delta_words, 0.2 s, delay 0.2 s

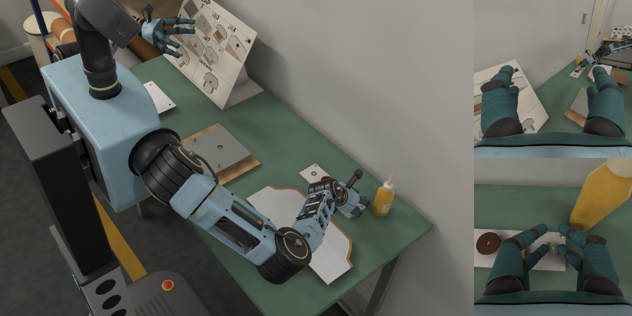R 343 1131 894, 55 70 45, 63 0 -78, 14, tips 19 -15 131, 19 15 131, -19 15 131, -19 -14 131. L -171 864 1334, 95 7 -29, -30 4 -95, 112, tips 19 66 131, 19 -66 131, -19 -66 131, -19 66 131. Base. Camera 2004, 0 73 69, 100 0 0

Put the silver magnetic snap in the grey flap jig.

R right 1 up 1 tipaway 0 close 14t500508500i500492500m500501500r500500501 L right 1 B500500500
